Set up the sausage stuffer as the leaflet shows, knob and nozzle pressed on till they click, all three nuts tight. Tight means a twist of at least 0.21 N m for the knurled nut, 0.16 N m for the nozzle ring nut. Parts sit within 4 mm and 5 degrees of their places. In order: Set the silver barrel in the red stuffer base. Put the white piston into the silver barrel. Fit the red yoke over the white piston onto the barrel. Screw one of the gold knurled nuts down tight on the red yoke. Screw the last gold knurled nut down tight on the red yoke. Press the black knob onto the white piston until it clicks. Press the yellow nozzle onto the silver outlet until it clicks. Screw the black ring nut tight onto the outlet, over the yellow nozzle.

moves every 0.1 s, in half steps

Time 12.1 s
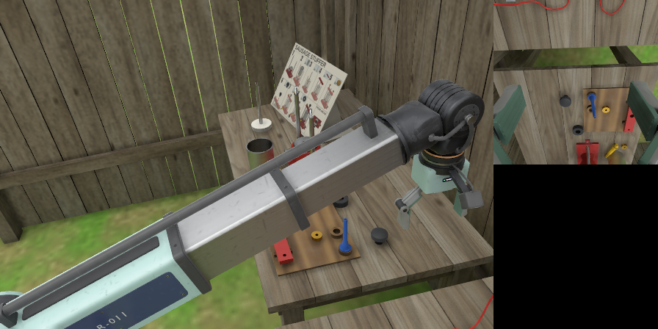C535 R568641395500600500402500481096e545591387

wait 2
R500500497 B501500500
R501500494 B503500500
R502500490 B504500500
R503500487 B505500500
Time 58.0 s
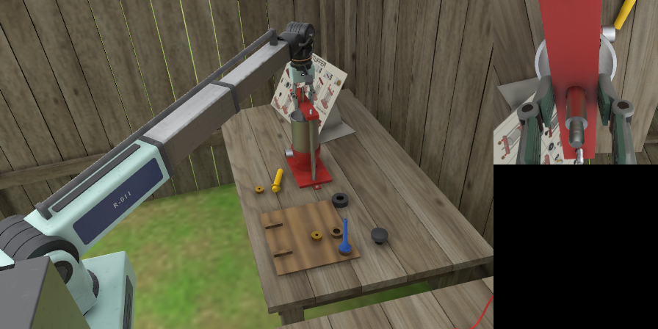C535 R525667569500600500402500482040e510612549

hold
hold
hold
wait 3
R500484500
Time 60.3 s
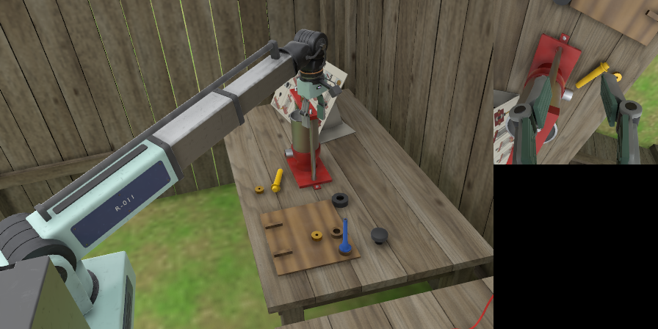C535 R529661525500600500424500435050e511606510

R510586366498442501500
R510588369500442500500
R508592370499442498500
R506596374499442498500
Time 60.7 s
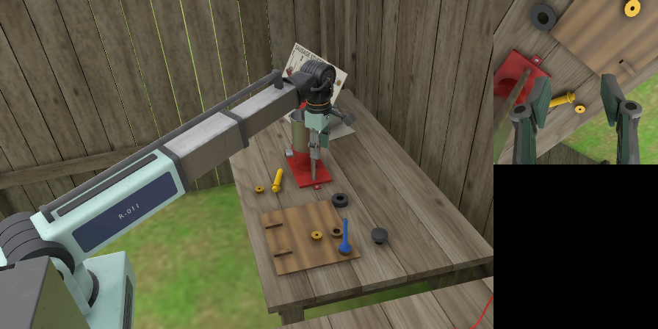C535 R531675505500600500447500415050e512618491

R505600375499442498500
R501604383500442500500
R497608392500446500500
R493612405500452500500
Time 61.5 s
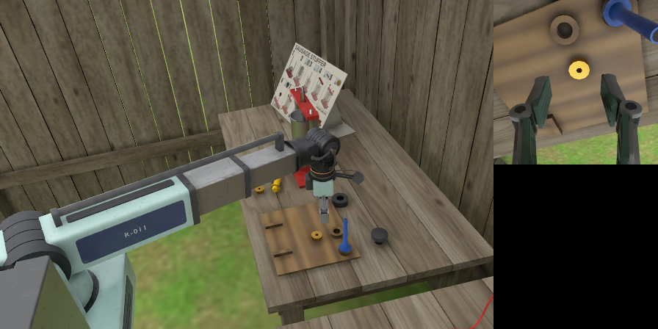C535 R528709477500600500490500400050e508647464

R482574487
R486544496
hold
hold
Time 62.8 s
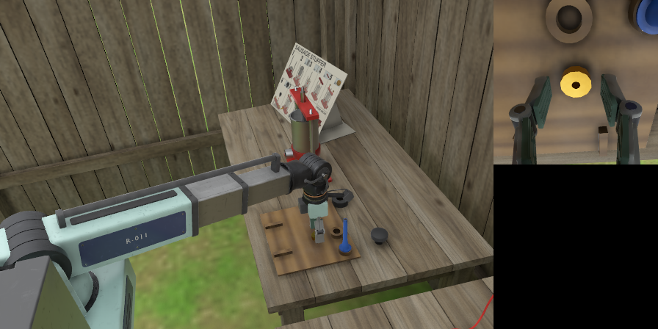C535 R523726477500600500515500401050e503664464

hold
hold
R500502500
hold
hold
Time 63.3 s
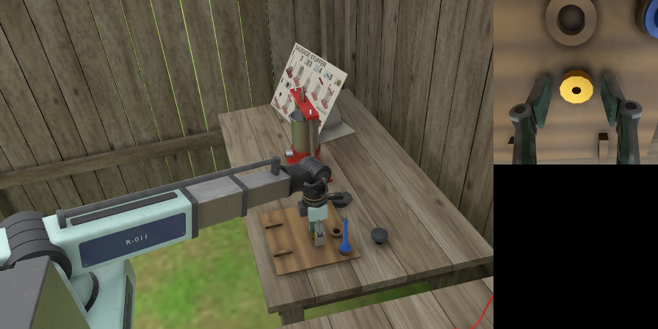C535 R523728478500600500516500401050e503666464

hold
R500500500500500500460
R500500500500500500460
R500500500500500500460
hold
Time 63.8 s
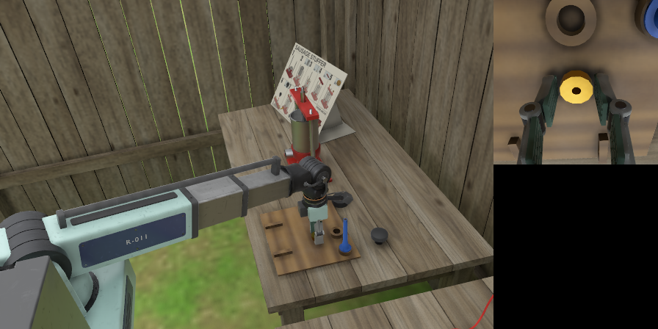C535 R523728477500600500516500401030e503666464

R500500500500500500463
hold
R500498500
R500486500
R500468503
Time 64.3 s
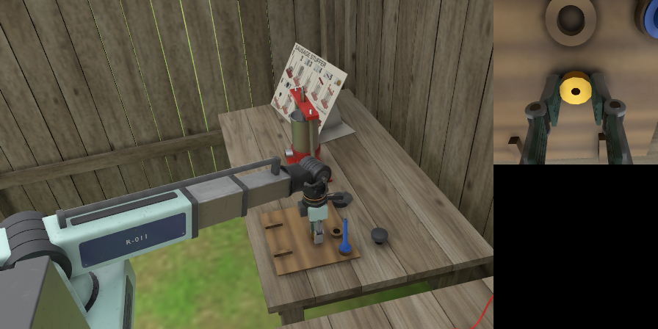C535 R523728477500600500516500401029e503665464

R496436511500498500500
R493406526
R488384546500492500500
R483374562500488500500
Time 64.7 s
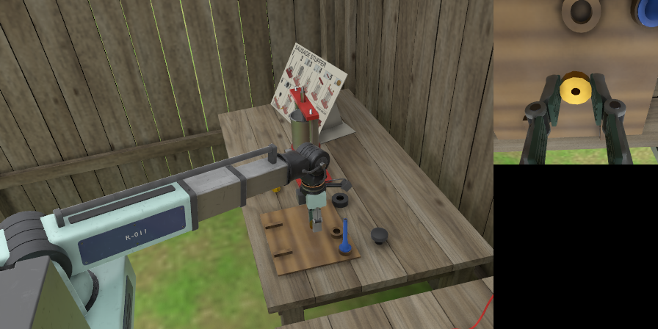C535 R522716481500600500517500402029e502655466

R479370576500484500500
R478370584500482500500
R478372590500480500500
R480374593500478500500
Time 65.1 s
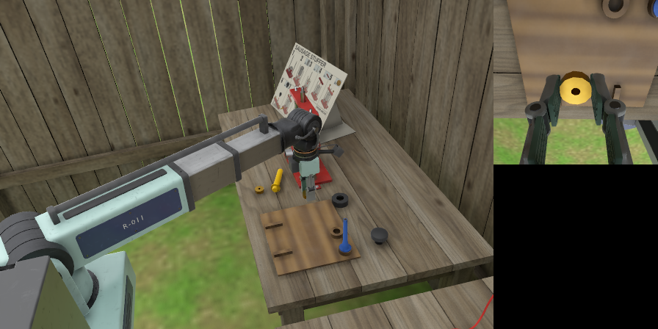C535 R519696493500600500526500403029e499638477

R483376596500478500500
R486378601500478500500
R493382603500478500500
R501386607501476502500
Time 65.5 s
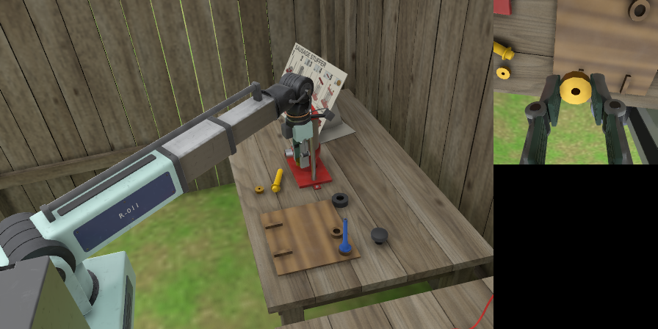C535 R517677508501600500537500407029e498622491

R512392611501478502500
R522396613501478502500
R534404619500478500500
R543412620500478500500
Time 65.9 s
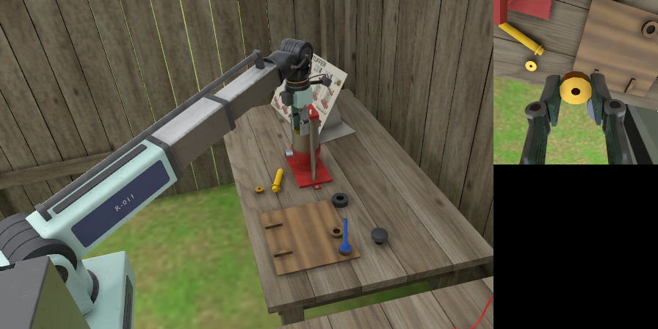C535 R519661525500600500548500412029e502608507

R550426619500482500500
R550442614500486500500
R542472594
R531502570
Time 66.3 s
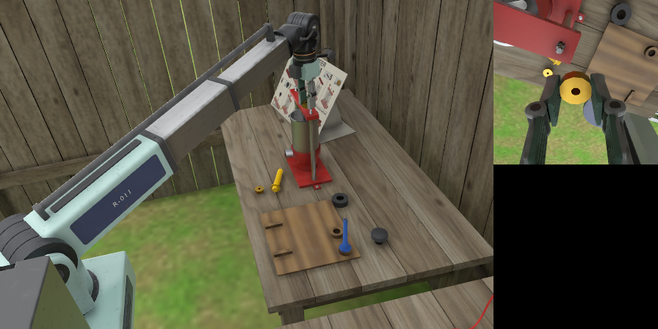C535 R527651542500600500556500417029e510599524

R518526542
R508536519
R502528506
hold
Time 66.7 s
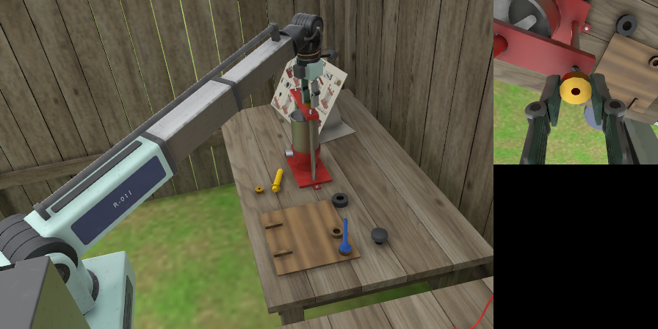C535 R529655548500600500556500417029e512602529

hold
hold
hold
R501502502
R501506502
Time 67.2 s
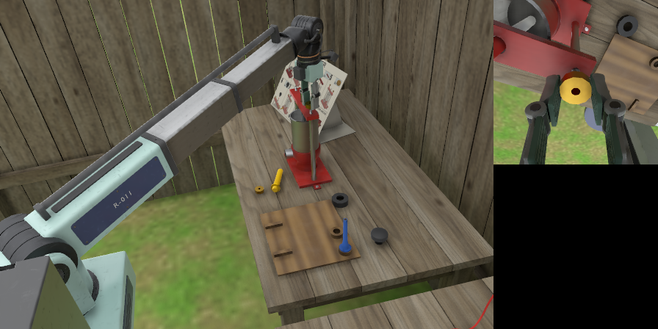C535 R529656548500600500556500417029e512603529

R501510502
R500514500
R500516500
R500516500
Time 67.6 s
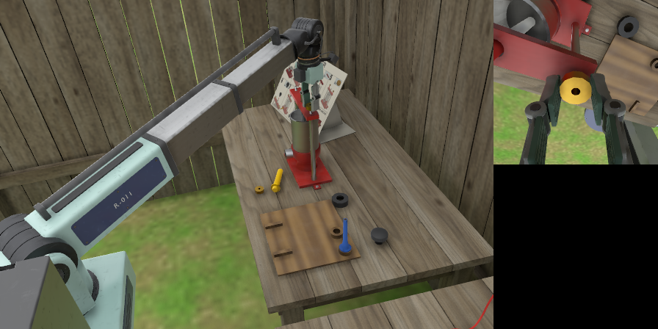C535 R529658548500600500556500417029e513605529

R500514500
R500512500
hold
hold
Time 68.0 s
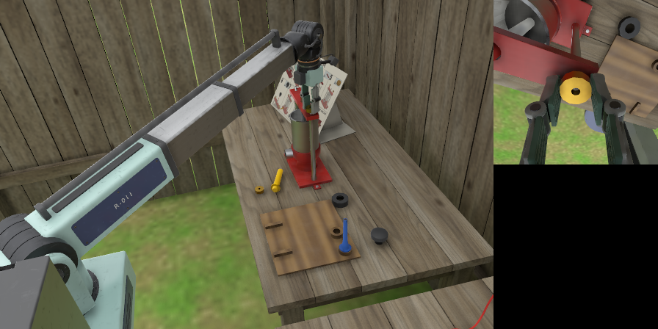C535 R529660548500600500556500417029e513606529

R502504499500516500500
R502504499500538500500
R502504499500580500500
R500504497500616500500
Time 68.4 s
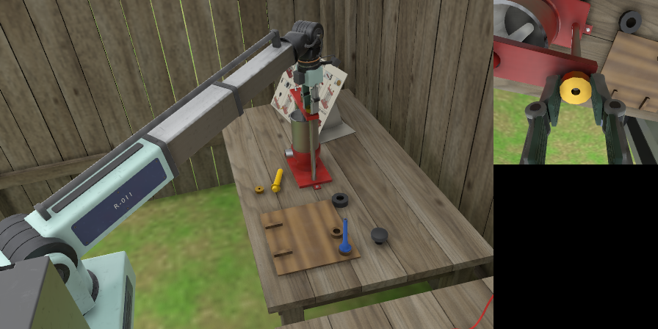C535 R529660548500600500542500409029e513606529

R500504497500644500500
R499504498500658500500
R499504498500664500500
R499504498500666500500
